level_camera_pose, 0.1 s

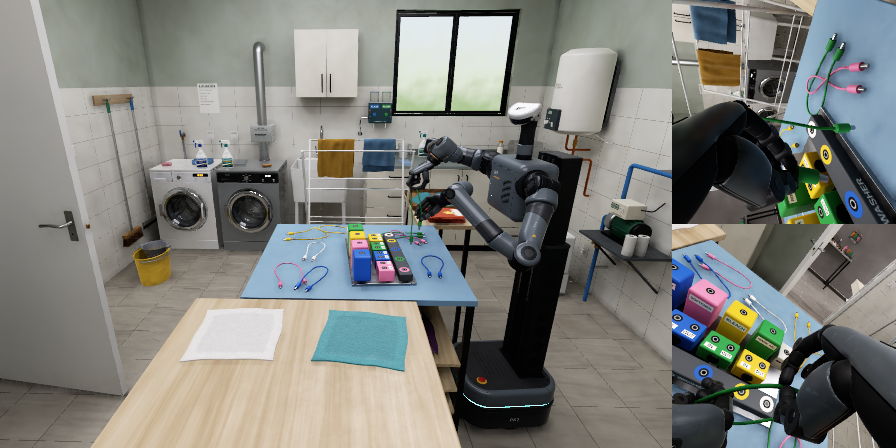R 360 449 1679, -1 100 0, -100 -1 10, 0, tips 18 45 108, 25 60 108, 6 45 63, -14 43 56. L 370 554 1608, -69 72 -6, 10 2 -100, 0, tips 17 -38 123, 24 -56 124, 6 -51 124, -13 -49 121. Base. Camera 736, 0 34 94, 100 0 0
R590612670499600500400499510000t500500500i500500500m500500500r500500500 L593639652431572494510502400000t500500500i500500500m500500500r500500500 B500500500

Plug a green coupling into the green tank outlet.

R590612670499600499400499510000t502515490i499487494r500499500 L593638652t501496499i500503499m500500499
